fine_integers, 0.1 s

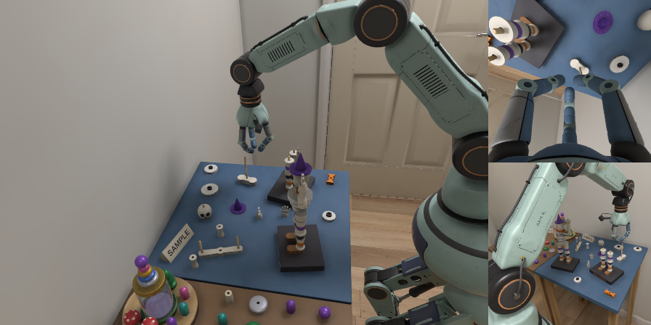R 522 -105 956, -1 1 -100, 99 -10 -1, 14, tips 0 -17 145, 13 8 145, -12 7 144. Base. Camera 303 760 1549, 23 -78 -59, -97 -23 -8
52206,-10525,95584,-23210,-20939,78,1427,0,-1661,14491,1313,755,14453,-1191,668,14416,0,0,0

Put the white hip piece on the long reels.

55135,-11398,93684,-24366,-19769,19,1755,0,-1861,14691,1613,955,14653,-1591,968,14716,-5,21,-1
